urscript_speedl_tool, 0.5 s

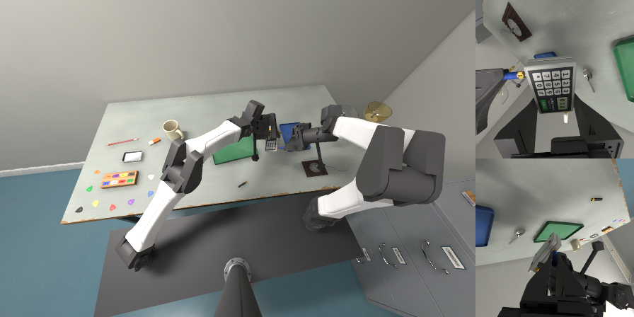R 212 576 382, -71 62 34, -65 -39 -65, 9. L 163 597 458, 70 57 43, -71 62 34, 65. Camera 729, 0 87 50, 100 0 0

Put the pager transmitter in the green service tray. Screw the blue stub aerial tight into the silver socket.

speedl(in_tool([-0.004, 0.008, 0.000, -0.02, -0.01, 2.23]), a=5) # right
rq_move(240) # right
speedl(in_tool([0.000, 0.000, 0.000, 0.00, 0.00, 0.00]), a=5) # left
rq_move(70) # left
